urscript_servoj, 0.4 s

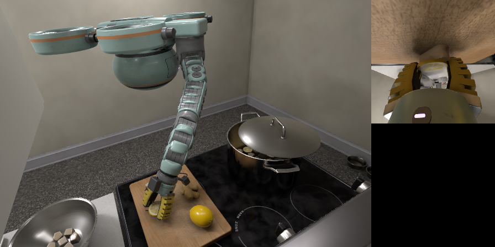R joints 60 25 11 1 -20 -17 43, 295 -586 49, -25 -55 -80, 91 -41 0, 50. Torso joints 692. Camera 577 -948 605, -33 80 -50, 94 33 -8
servoj([1.0534, 0.4392, 0.1865, 0.0176, -0.3420, -0.2962, 0.7535])
rq_move(108)
set_torso([0.692])

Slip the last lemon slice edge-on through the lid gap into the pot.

rq_move(127)
